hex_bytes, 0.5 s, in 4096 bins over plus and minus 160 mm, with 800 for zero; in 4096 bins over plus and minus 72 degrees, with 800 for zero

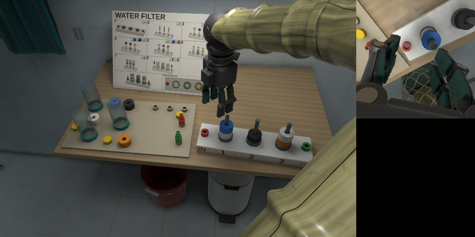R 82 550 593, -1 100 0, 54 1 -84, 58. Base. Camera 722, -4 72 70, 100 6 0

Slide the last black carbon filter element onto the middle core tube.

56332F8377F68048D67B9800800800
